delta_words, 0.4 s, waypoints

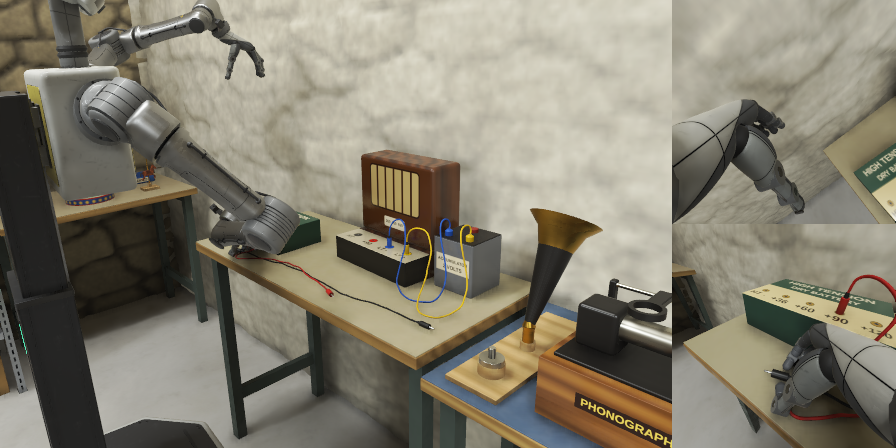R -334 606 1609, -42 86 27, 54 0 84, 12, tips 16 31 121, 18 70 123, 7 47 80, -11 43 71. L -314 82 1925, 0 100 0, -82 0 -57, 104, tips 9 10 133, 25 -112 135, 7 -113 135, -11 -113 131. Base. Camera 610, -1 31 95, 100 5 0

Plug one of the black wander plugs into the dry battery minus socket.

R down 3 away 1 tipaway 0 close 5t500504501i500497501m500500500r500500500 L away 1 tipaway 0 B500500500
